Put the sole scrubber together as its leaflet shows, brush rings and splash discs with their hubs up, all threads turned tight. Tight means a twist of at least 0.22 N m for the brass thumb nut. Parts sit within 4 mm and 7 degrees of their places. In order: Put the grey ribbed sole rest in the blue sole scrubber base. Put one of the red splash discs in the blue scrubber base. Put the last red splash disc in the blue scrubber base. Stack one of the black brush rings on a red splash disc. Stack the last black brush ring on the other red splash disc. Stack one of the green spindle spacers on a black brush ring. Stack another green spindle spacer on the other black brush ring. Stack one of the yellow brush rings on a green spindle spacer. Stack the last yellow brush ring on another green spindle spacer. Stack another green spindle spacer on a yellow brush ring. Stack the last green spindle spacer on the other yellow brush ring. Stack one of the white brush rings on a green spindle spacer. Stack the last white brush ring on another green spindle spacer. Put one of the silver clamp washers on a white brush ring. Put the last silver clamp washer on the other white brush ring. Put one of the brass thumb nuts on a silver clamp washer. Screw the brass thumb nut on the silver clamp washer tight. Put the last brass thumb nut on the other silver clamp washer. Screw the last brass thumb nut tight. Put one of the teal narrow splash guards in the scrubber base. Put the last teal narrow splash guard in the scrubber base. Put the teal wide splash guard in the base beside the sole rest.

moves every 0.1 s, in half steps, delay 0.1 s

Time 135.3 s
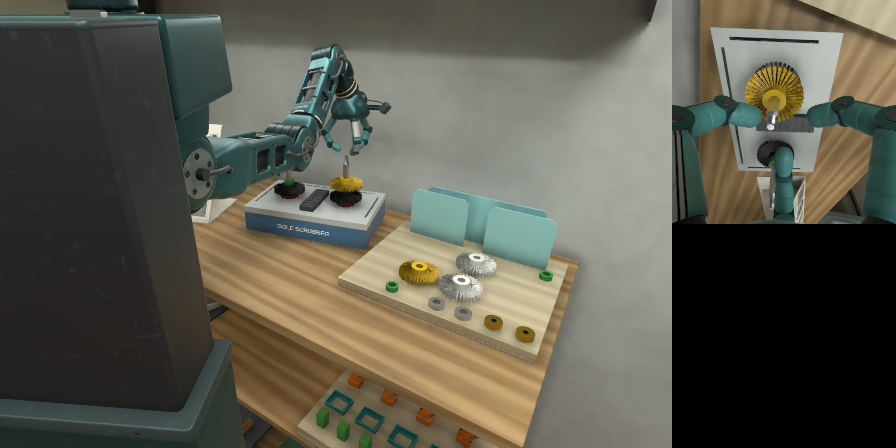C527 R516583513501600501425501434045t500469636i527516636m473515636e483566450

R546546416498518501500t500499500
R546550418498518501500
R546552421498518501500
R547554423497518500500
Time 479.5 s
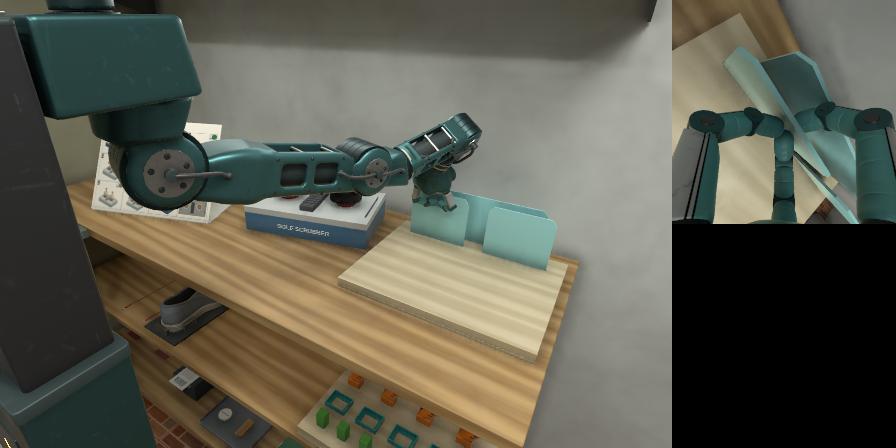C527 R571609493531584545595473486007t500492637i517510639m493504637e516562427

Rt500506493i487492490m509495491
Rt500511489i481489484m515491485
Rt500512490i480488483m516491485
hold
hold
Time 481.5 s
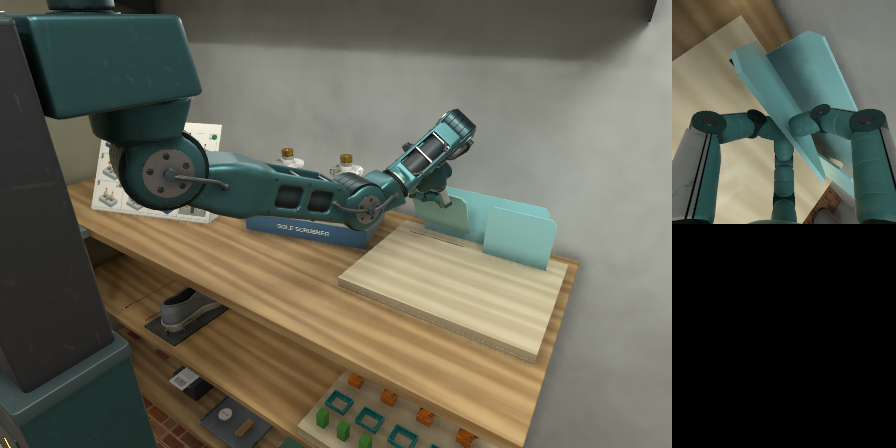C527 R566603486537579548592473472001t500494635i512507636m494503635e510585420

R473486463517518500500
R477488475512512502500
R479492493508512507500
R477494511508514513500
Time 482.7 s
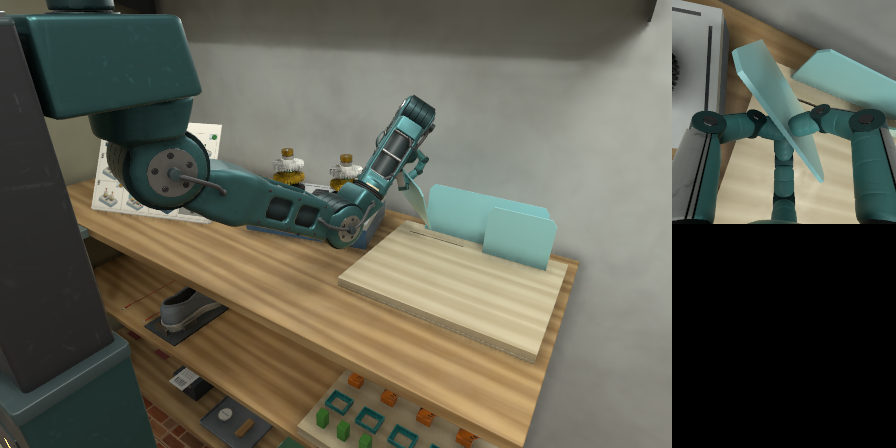C527 R548593496529587539571508430001t500494635i512507636m494503635e504585429

R471474545494526523500
R471472545492526523500
R471472545492528523500
R471474545491528520500
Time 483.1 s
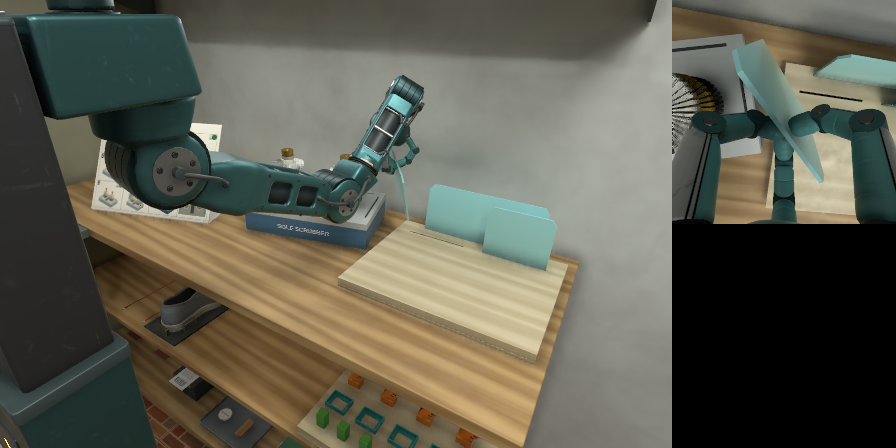C527 R541587505520594529553515417001t500494635i512507636m494503635e502575438

R471474545491528520500
R472476543491528518500
R474482542490528516500
R476490536491524514500
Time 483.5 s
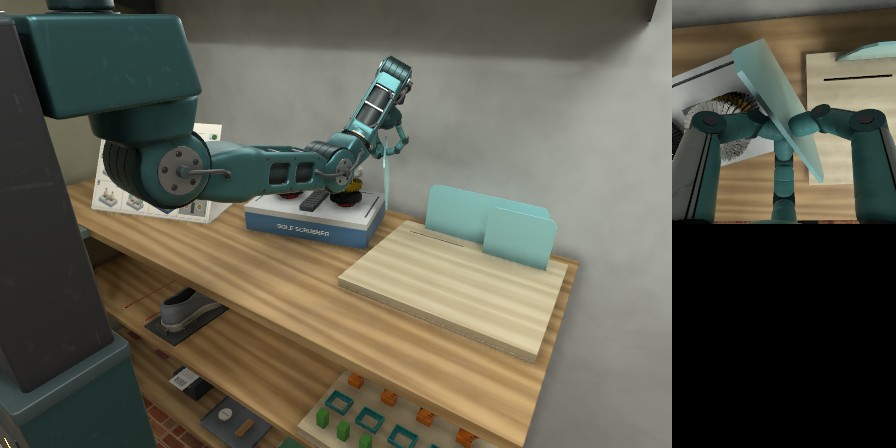C527 R535583515510598518531514406001t500494635i512507636m494503635e499563446

R482504526494516511500
R490516516496510505500
R497514508
hold
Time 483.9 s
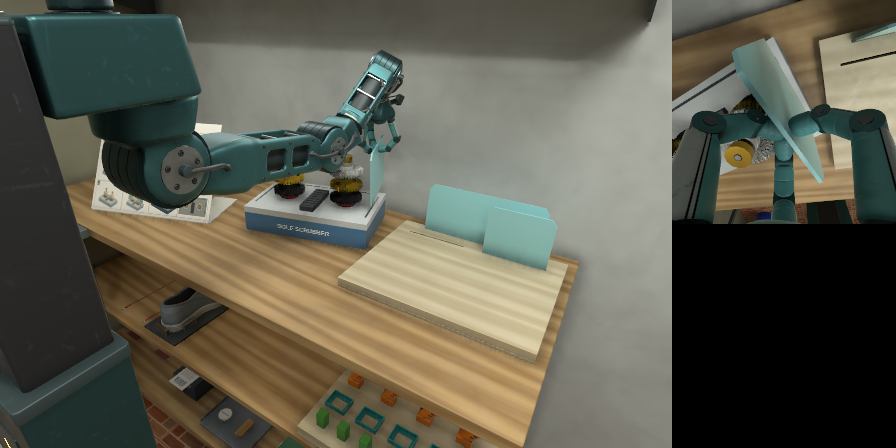C527 R531584520505599512519511403001t500494635i512507636m494503635e497559448

R501500498
hold
hold
R501504498502502501500
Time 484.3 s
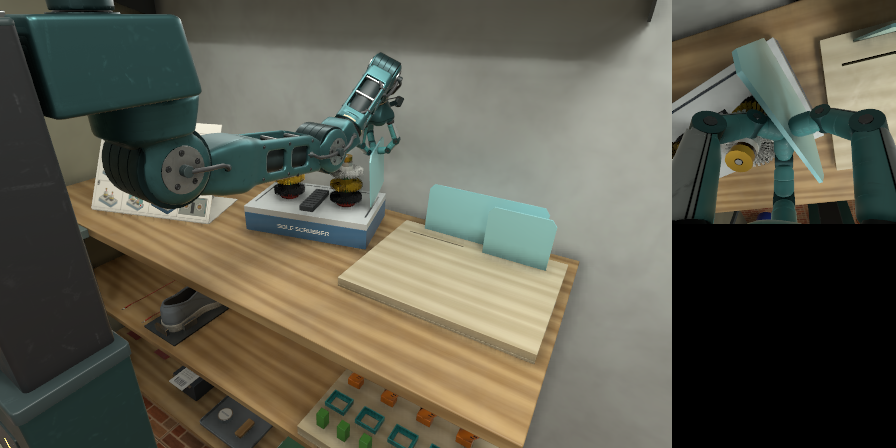C527 R531585520505599513520511403001t500494635i512507636m494503635e497559448

R499508497503502503500
R499510497
R499510497
R497510497
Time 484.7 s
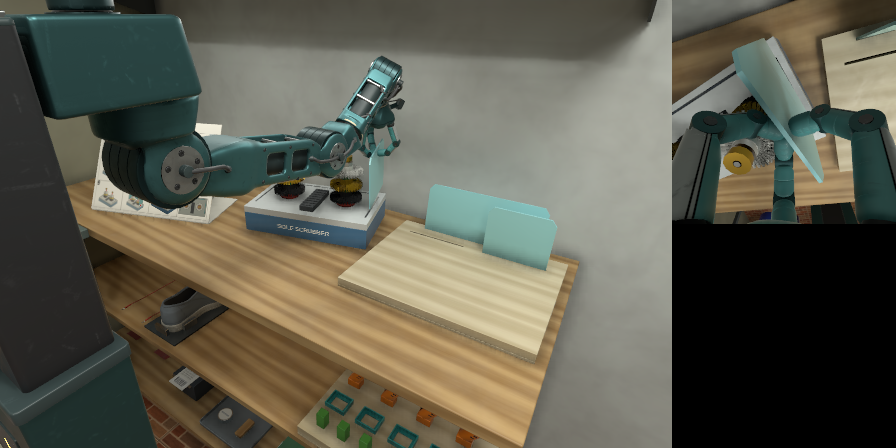C527 R531587520504599514518513403001t500494635i512507636m494503635e497562447

R497510497
R498508495
R496504494
R493504491
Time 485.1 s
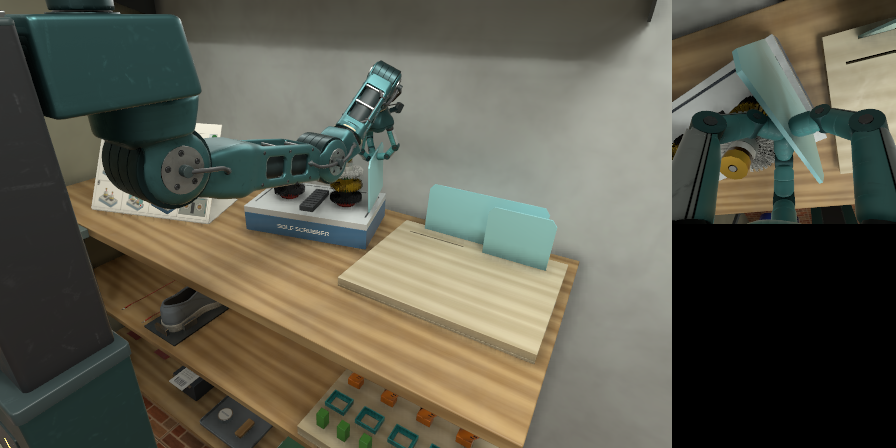C527 R531588519504599514518513403001t500494635i512507636m494503635e497565447

R493506491
R493506491
R493504491
R493502491
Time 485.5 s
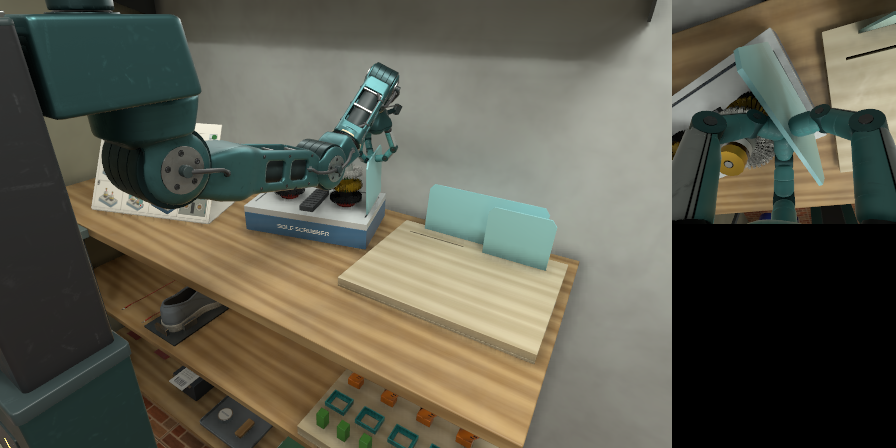C527 R529590517504599514519513403001t500494635i512507636m494503635e496569446

R494500492
R496502492497500501500
R499504491495500502500
R501504492493500502500
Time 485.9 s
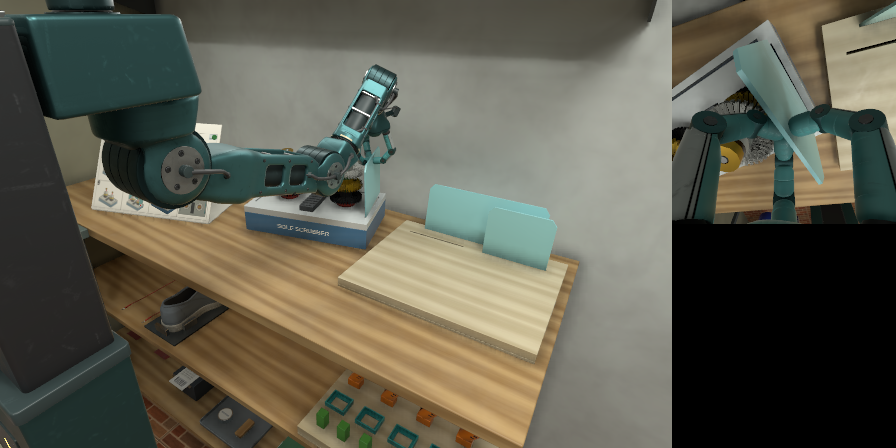C527 R528590515503599513518512402001t500494635i512507636m494503635e496570445

R502506494493500502500
R501506498492500504500
R503506503492500504500
R504506508493500502500
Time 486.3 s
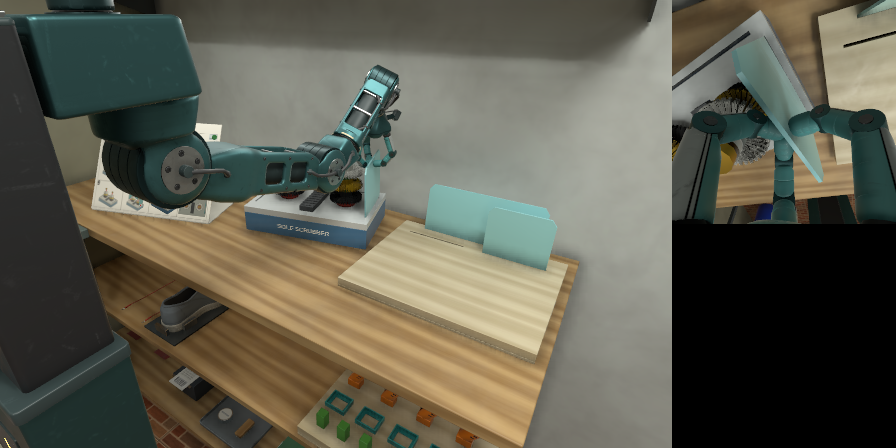C527 R528592514501600507518507402001t500494635i512507636m494503635e496566446

R504506508493500502500
R502506505493500502500
R502508505
R503508503
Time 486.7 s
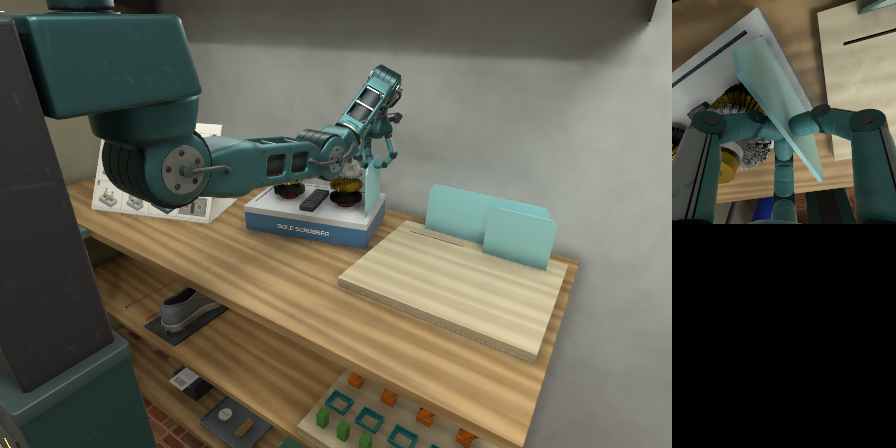C527 R529593515500600502518502402001t500494635i512507636m494503635e496561448

R503508503
R501506503500500500500
R500504500
hold
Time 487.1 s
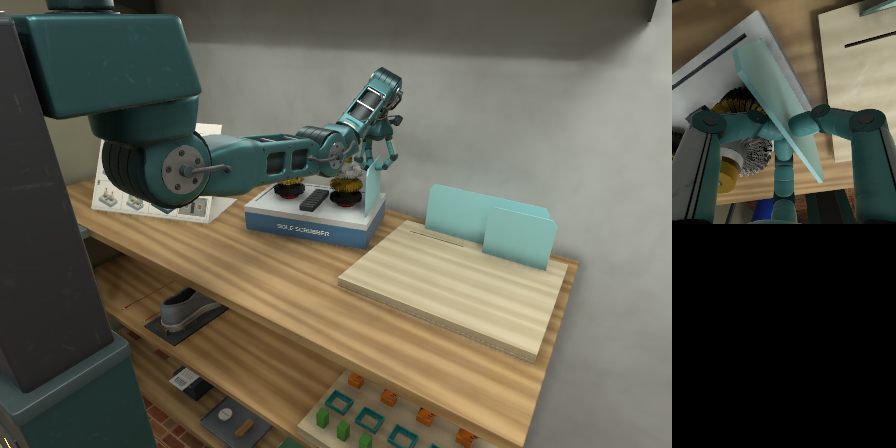C527 R529595516500600502518502402001t500494635i512507636m494503635e496561448

hold
R500500500
hold
hold
hold
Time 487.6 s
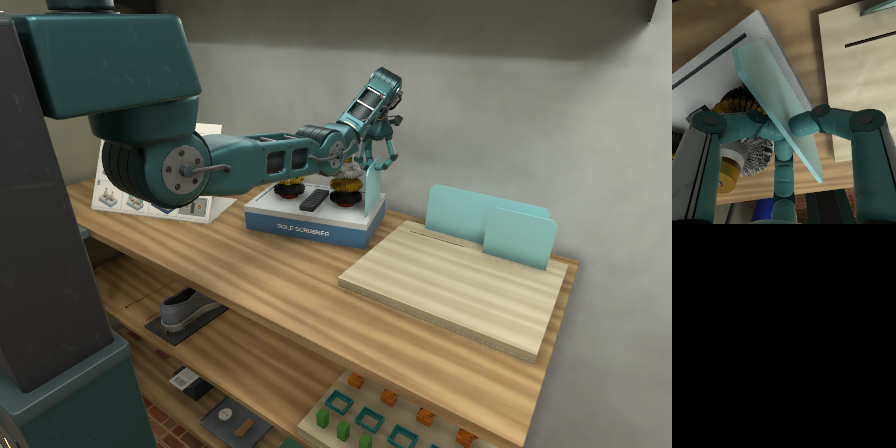C527 R529595516500600502518502402001t500494635i512507636m494503635e496561448

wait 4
Rt500510491m515492486
Rt500506493i487492489m511494489
R501502498t500495498i496497495m499500496
Rt500485502i504502500m488507501
R503502499t500483503i507504501m485509502
Rt500488503i508505503m485509504
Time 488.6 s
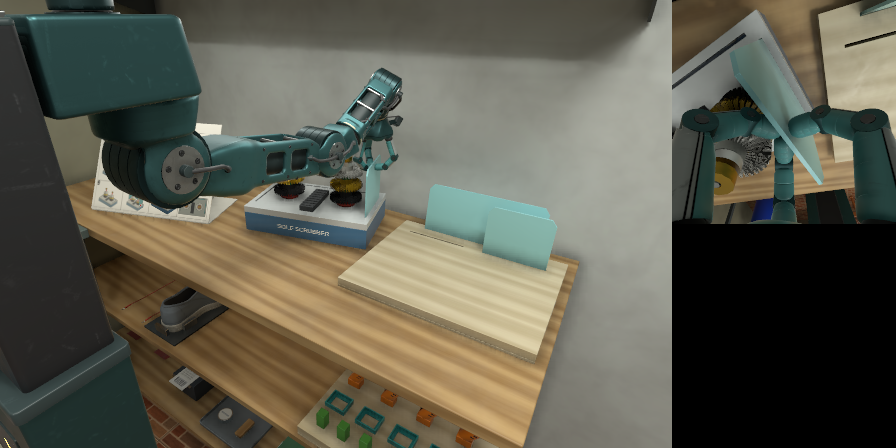C527 R530595516500600502518502402017t500482636i514508635m486508635e496561448

Ri505503502m493504502
Rm499501501
hold
Rt500501500
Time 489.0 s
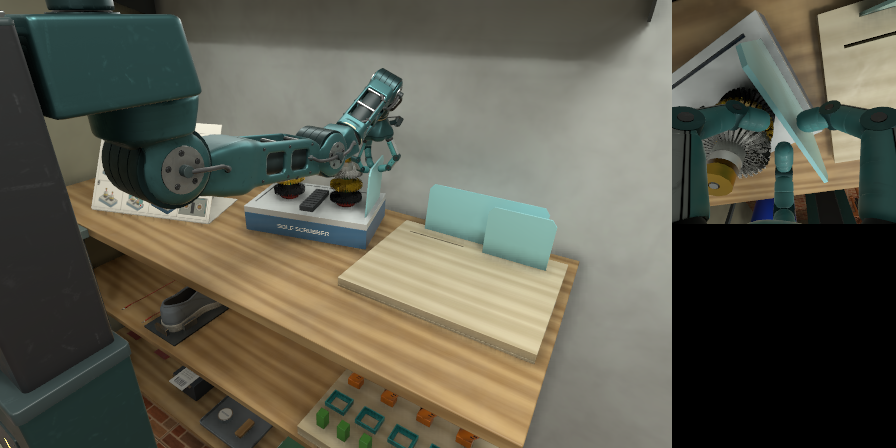C527 R530595516500600502518502402029t500477637i519511637m480512637e497561448

Rm501499500
R503500499
Rt500501500m501499500
R503500497
R503500499
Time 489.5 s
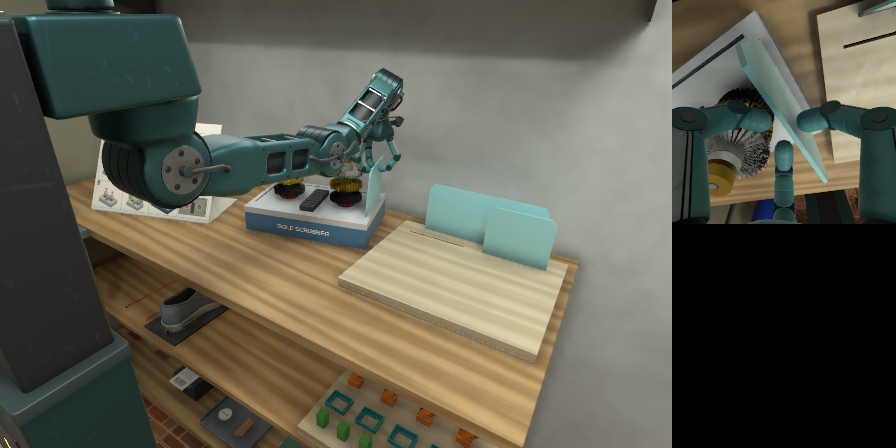C527 R530595516500600502518502402027t500478637i519511637m481511637e497561448

R503500499
hold
hold
R496500501
R493500502
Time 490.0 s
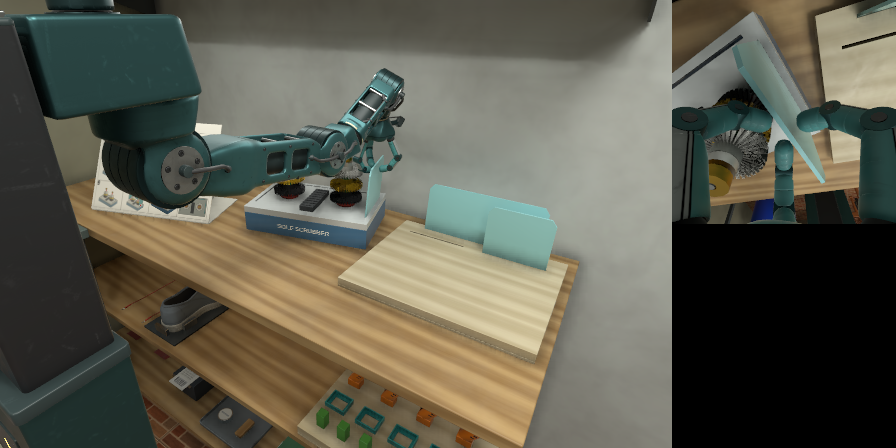C527 R531595516500600502518502402027t500478637i519511637m481511637e497561448

R492500504
R495500502
hold
hold
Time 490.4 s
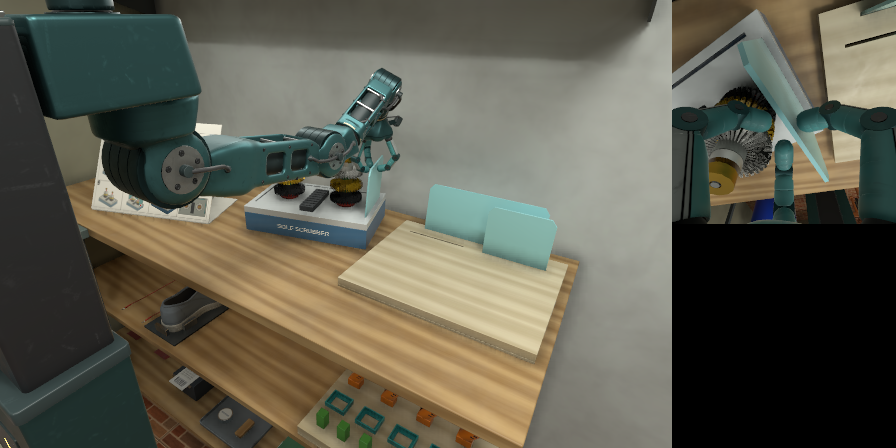C527 R529595516500600502518502402027t500478637i519511637m481511637e496561448

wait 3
R499502497
hold
R500500500
hold
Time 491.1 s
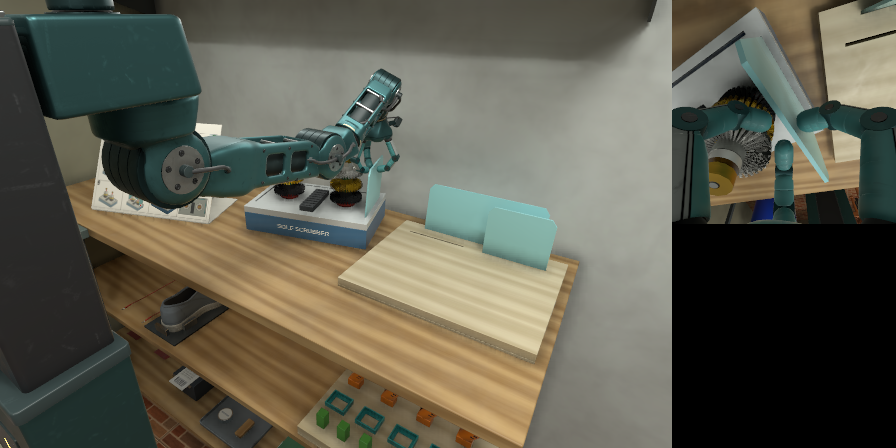C527 R529596516500600502518502402027t500478637i519511637m481511637e496562448

Rt500501500i499499500m501499500
Rt500505500i495497500m505497500
hold
Rt500502500i498499500m502499500
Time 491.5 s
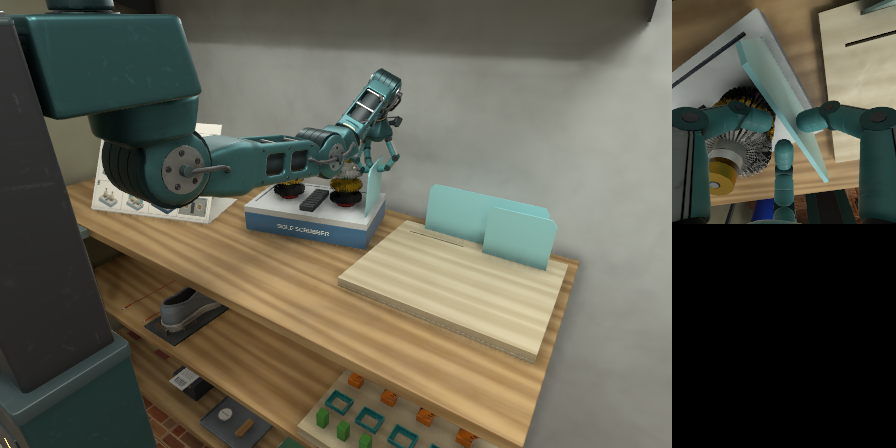C527 R529595516500600502518502402022t500481637i517510637m484510637e496562448

Rt500503498i495497497m505497497
Rt500501500i499499500m501499500
Rt500502498i496497497m505497497
R497500501t500500501i501501501m499501501
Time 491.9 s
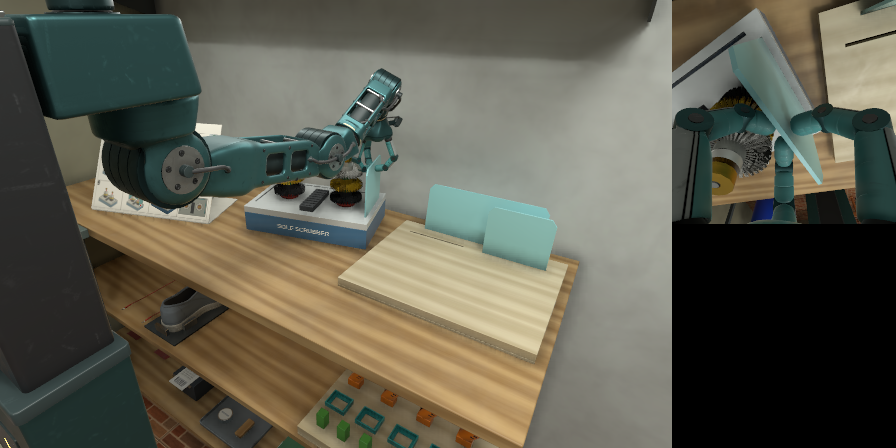C527 R529595516500600502518502402014t500484636i513507636m487507636e496562448

hold
hold
hold
R498500499
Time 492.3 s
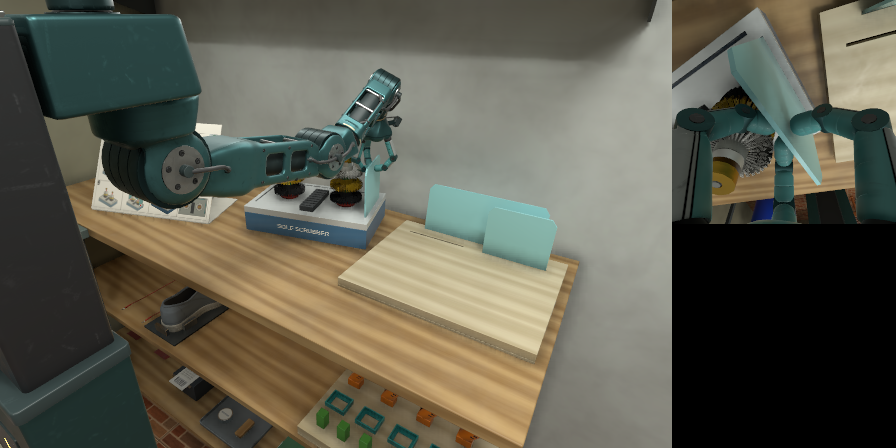C527 R529595516500600502518502402015t500484637i514508636m487508636e496562448

hold
hold
Rt500499500i501501500m499501500
Rt500495500i505503500m495503500
hold
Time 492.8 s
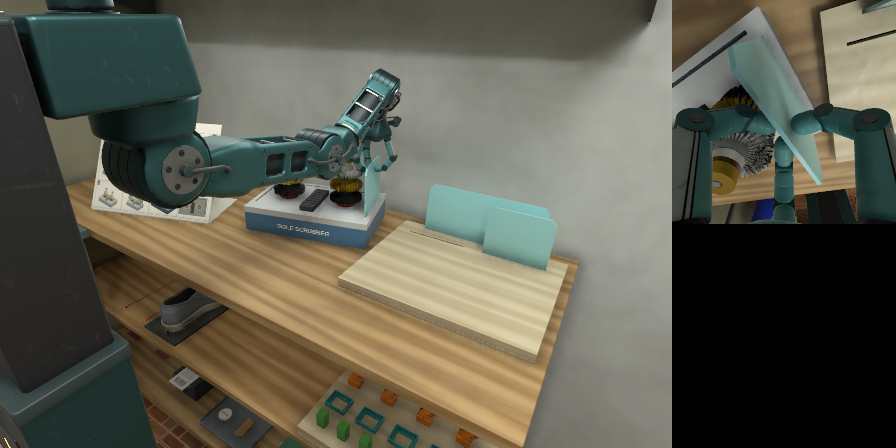C527 R529596516500600502518502402018t500483637i515509636m485509636e496562448

hold
hold
hold
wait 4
R500476500
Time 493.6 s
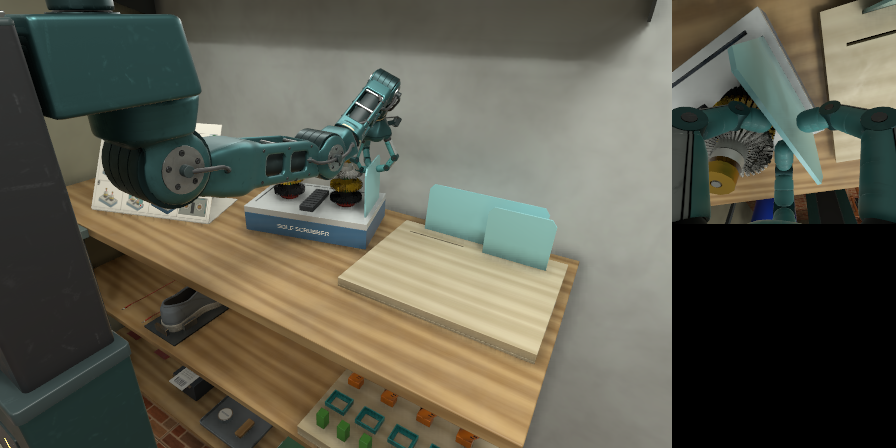C527 R529595516500600502518502402026t500479637i519511636m481511636e496562448

R502452501
R506444496500502500500
R517452487501506498500
R541472474503512492500
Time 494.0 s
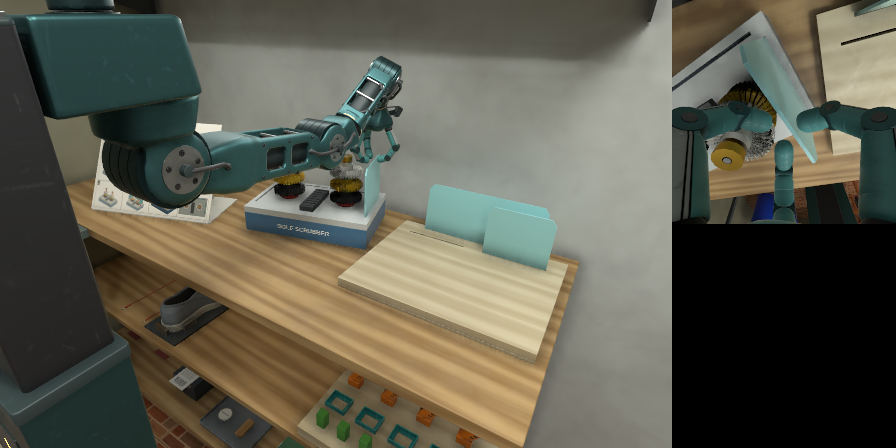C527 R530586515500600502517502401026t500479637i519511636m481511636e497556448

R565494460504518489500
R582510449506522489500
R590516445508526488500
R590518443509526486500
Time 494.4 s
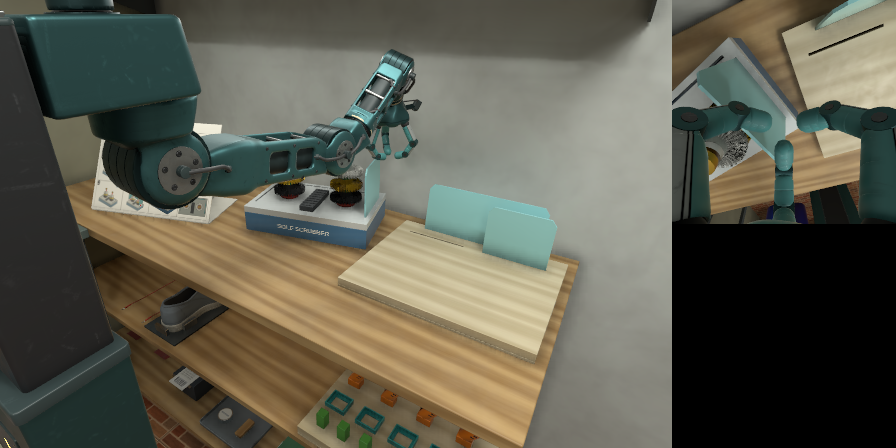C527 R545585506508600506503505400026t500479637i519511636m481511636e503563442

R589516442509526486500
R589518442511526487500
R589518442512526485500
R590518443511526487500
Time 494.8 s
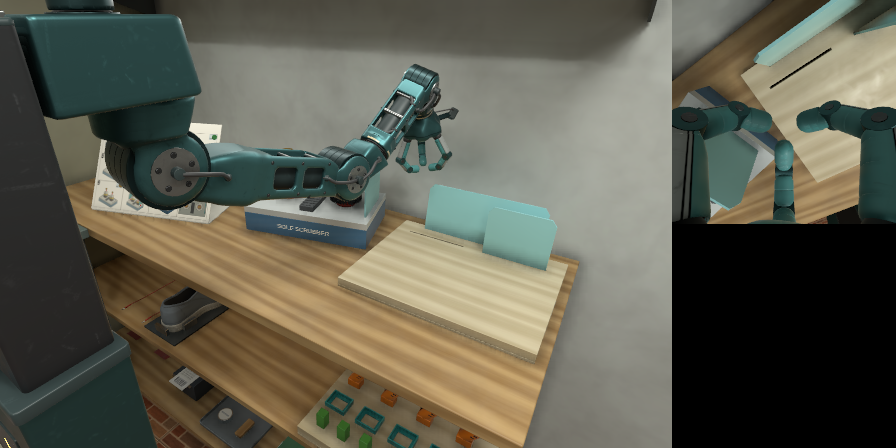C527 R565589493520597511484514402026t500479637i519511636m481511636e509571432

R590518443513526488500
R589520442515526488500
R589520442515524488500
R588518444515524488500
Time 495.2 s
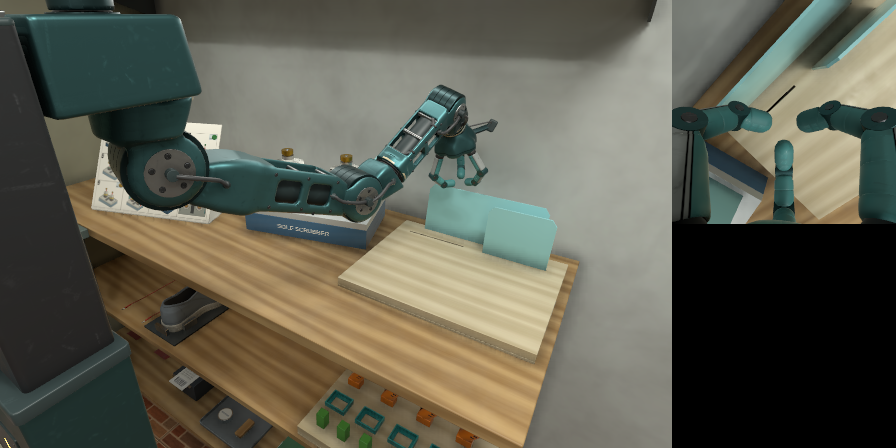C527 R585593481531594516467526409026t500479637i519511636m481511636e514576423

R588520444515524486500
R587522446517524487500
R581522451517522489500
R562520463513518492500
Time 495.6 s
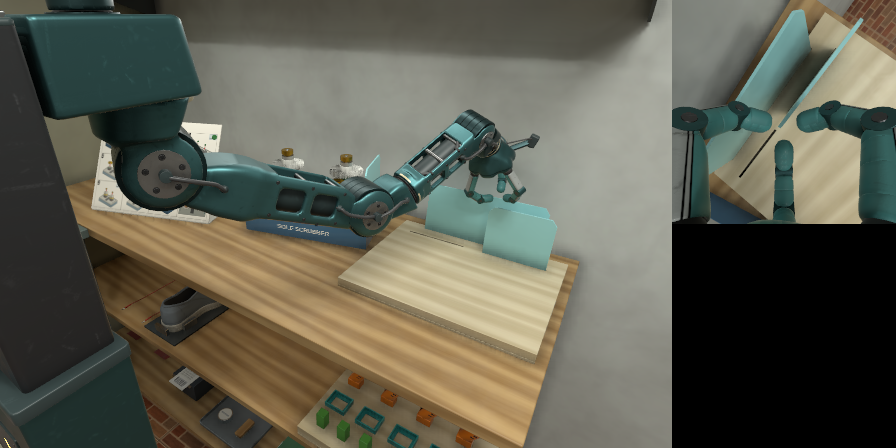C527 R605597469542589520454540421026t500479637i519511636m481511636e518577415

R543514475508512494500
R521506488506506496500
R505500498
hold
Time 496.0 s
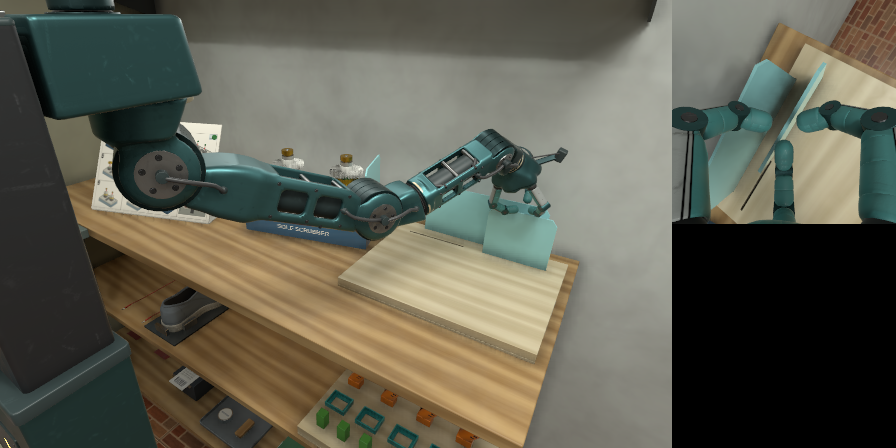C527 R613600464546586522449546427026t500479637i519511636m481511636e519576412

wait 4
R499500502
hold
hold
hold
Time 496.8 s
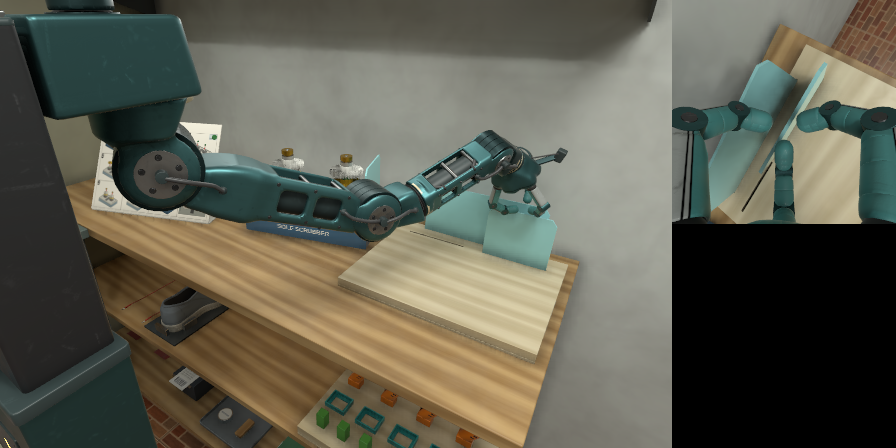C527 R613600464547586522450546427026t500479637i519511636m481511636e519576413

R501514498497500501500
R501528498
R501534498497500501500
R501534498497500501500
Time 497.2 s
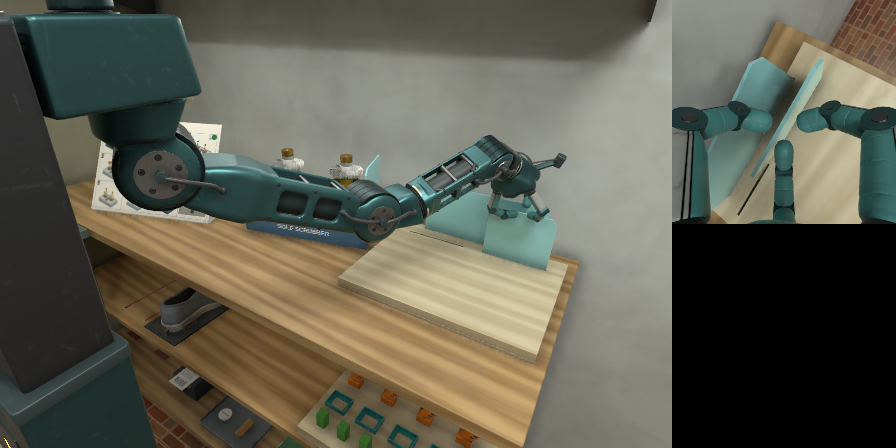C527 R613605464546586521449545426026t500479637i519511636m481511636e519577412

R500528500
R500520500
R500510500
hold
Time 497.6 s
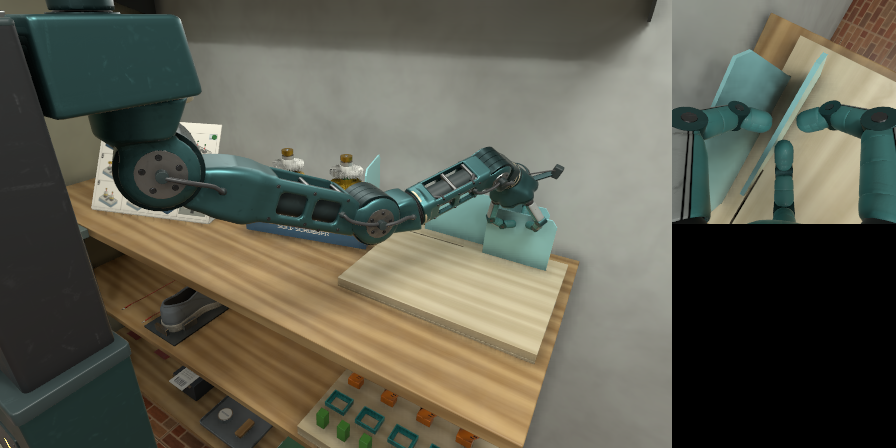C527 R613609464546587520449544426026t500479637i519511636m481511636e518578412

hold
Rt500503500i498499500m502499500
Rt500506500i496498500m504498500
hold
Rt500504500i496498500m504498500
Rt500504500i496498500m504498500
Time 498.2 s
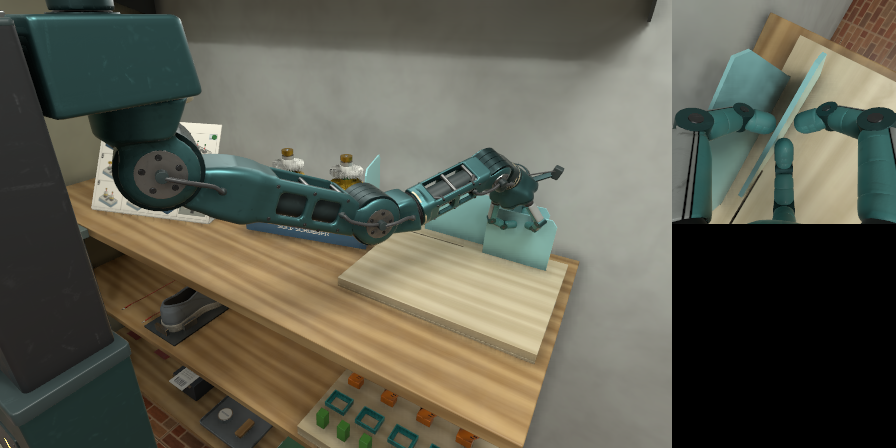C527 R613609463546587520449544426018t500484637i516509636m485509636e518578412

Rt500504500i496498500m504498500
Rt500499500i496498500m504497500
R500502500t500498499i496498500m505497499
R500502500i496498500m505497499
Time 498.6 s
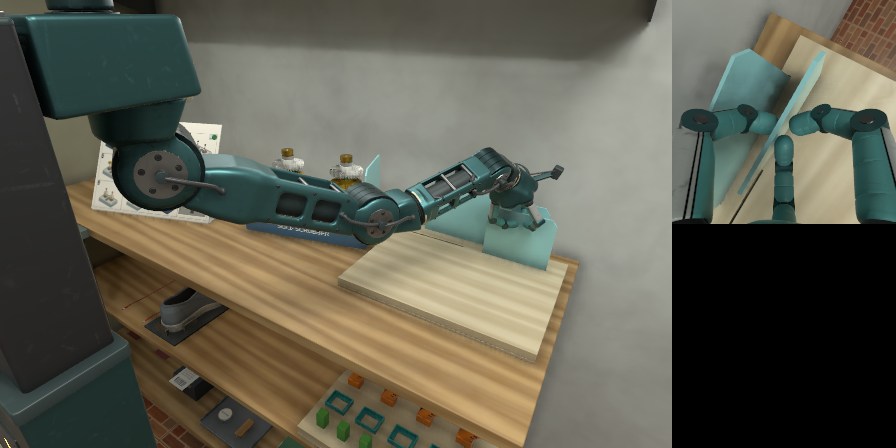C527 R613609463546587520449544426013t500484638i512507636m487507637e518578412

Ri496498500m505497499
Ri496497500m505497500
Ri496497500
Ri496498500m505497500
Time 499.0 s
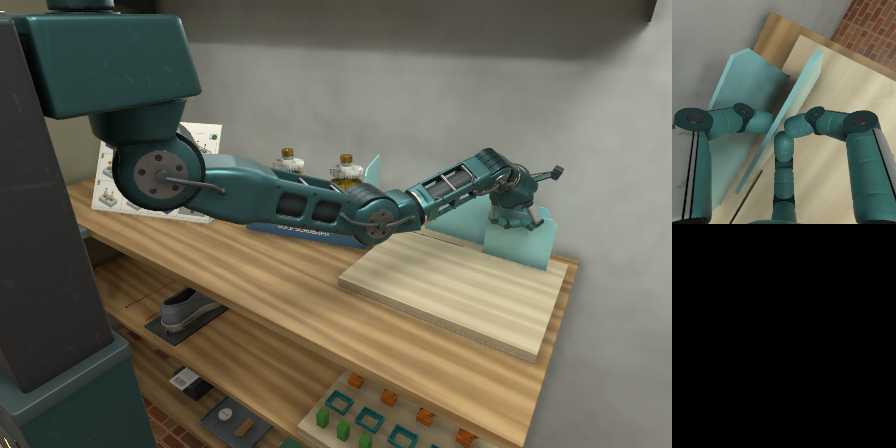C527 R613610463546587520449544426007t500482637i507504637m492505637e518578412

Rt500507496i495497495m506496495
Rt500512492i489494488m512493488
Rt500516489i484491483m517490482
Ri485491485m516491484
Rt500515490m516491486
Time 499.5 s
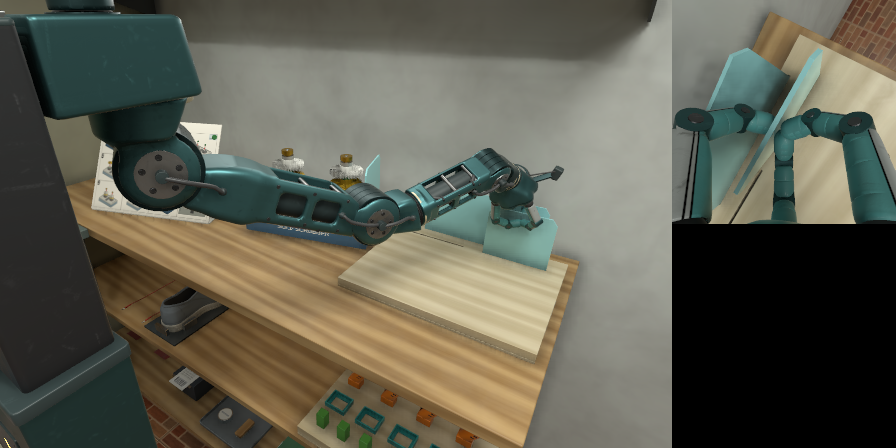C527 R613610463545587520449544426003t500484637i505503635m493504636e518578412

hold
hold
R499488497
R494478494
R487478483
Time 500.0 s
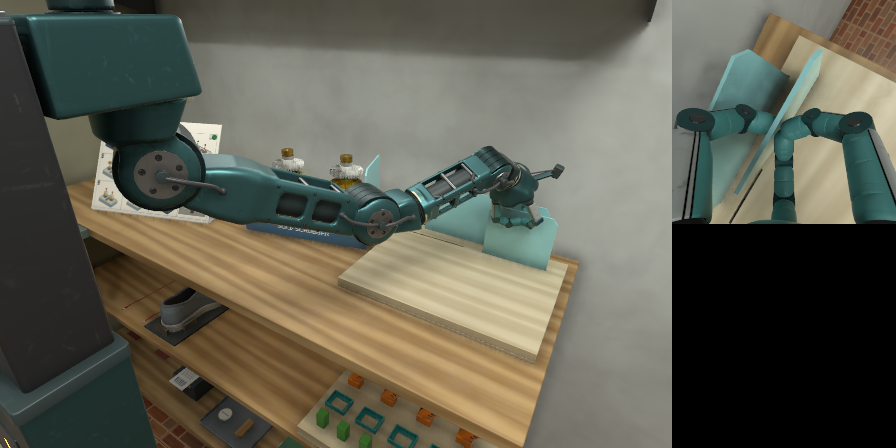C527 R613607463545587520449544426003t500484637i505503635m493504636e518579412

R480482472
R471478456
R463472449i484491485m517490485
R458460464497494503500
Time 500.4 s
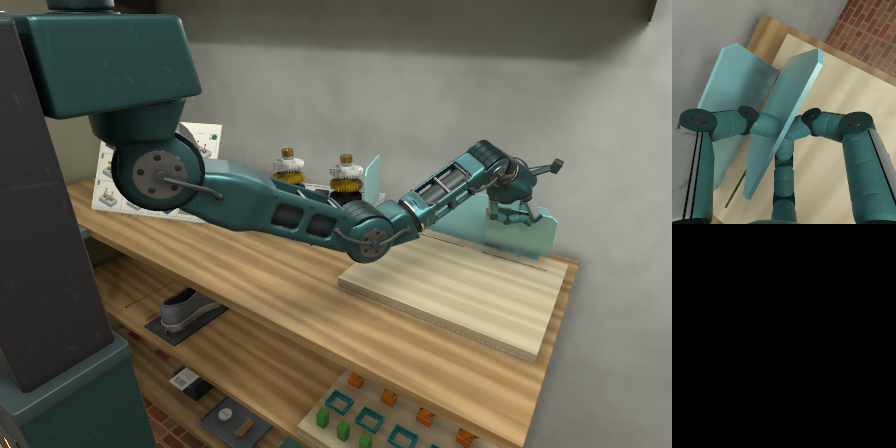C527 R607602454546586520449544426001t500487636i506503635m494504636e515588407

R455448488494488504500
R453432517491484507500
R451424542490478509500
R450420552490476509500
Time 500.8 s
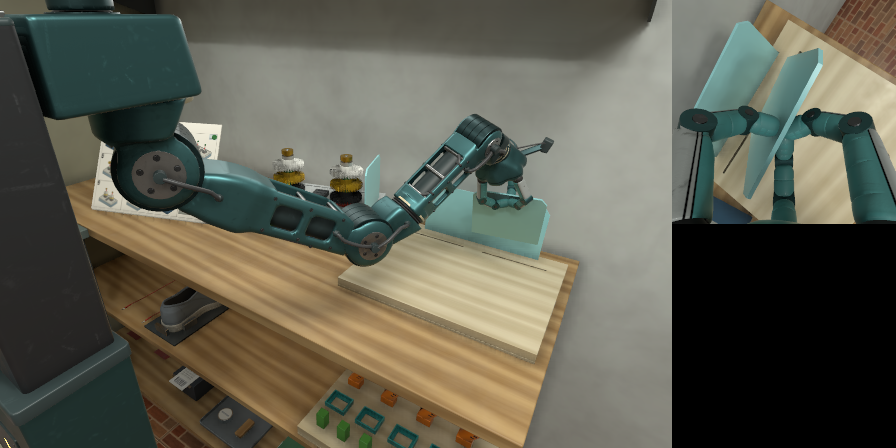C527 R596588457540589521457538418001t500487636i506503636m494503636e517583410

R451420555490476509500
R455422560490474509500
R459426566492472510500
R464432576494472511500
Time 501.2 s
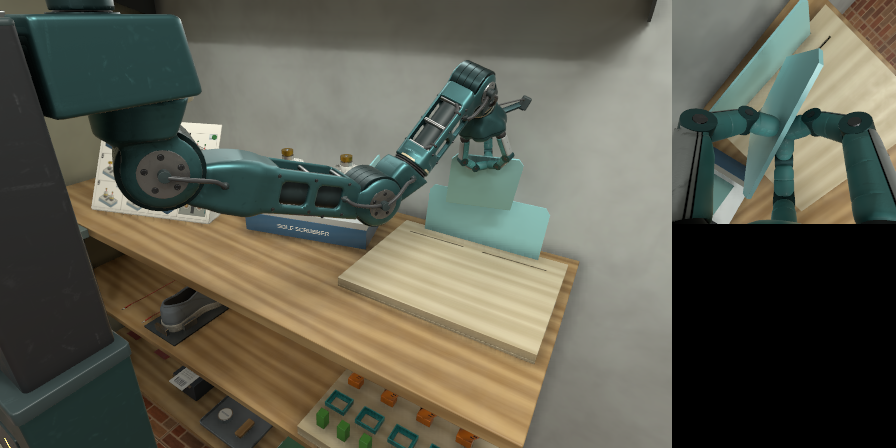C527 R586572470529593521472529409001t500487636i506503636m494503636e520566419

R468440582495472509500
R465452587497470508500
R459460590500470506500
R448470586505470504500
